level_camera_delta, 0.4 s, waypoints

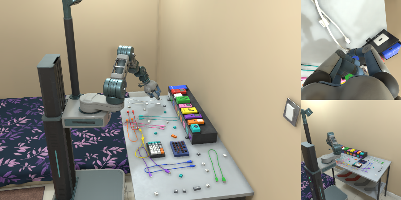R 77 1052 2063, 53 84 9, 83 -54 14, 0, tips 0 21 128, 9 0 153, 0 -19 96, -9 0 153. Base. Camera 1115, 1 46 89, 100 -2 0

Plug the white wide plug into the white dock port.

R500494502500517500500t500506493i483500488m500495502r517500488 B500500500
